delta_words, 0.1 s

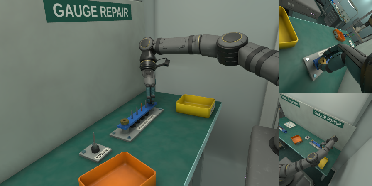R 34 290 707, -1 100 0, -10 0 -99, 20, tips 13 23 104, 20 55 105, 6 55 105. Base. Camera 1142, -1 35 94, 100 3 0

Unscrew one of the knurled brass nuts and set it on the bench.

R right 1 near 1 ccw 4 tipright 1 close 15t502518494i499490497m500494498 B500500500
